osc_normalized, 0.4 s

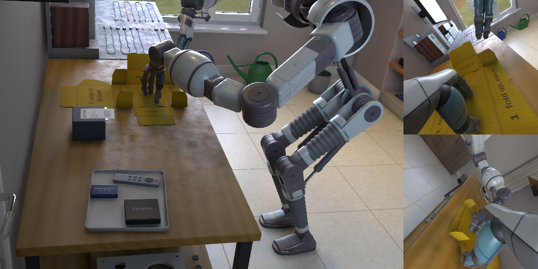R 605 -226 887, 40 -1 -92, 11 99 4, 57, tips 21 18 153, 29 96 155, 6 96 155. L 728 -29 783, 1 0 -100, -26 97 0, 61, tips 21 -18 153, 30 -98 155, 6 -99 155. Base. Camera 1028 1817 1633, -24 -85 -48, -97 22 9

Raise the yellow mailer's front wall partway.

[0.004, 0.205, -0.062, 0.108, -0.091, 0.038, 0.26, 0.000, 0.028, 0.000, 0.000, -0.037, 0.000, 0.000, -0.029, 0.000, 0.000, 0.000, 0.000, 0.000, 0.000, 0.000, 0.00, 0.000, 0.000, 0.000, 0.000, 0.000, 0.000, 0.000, 0.000, 0.000, 0.000, 0.000, 0.000]
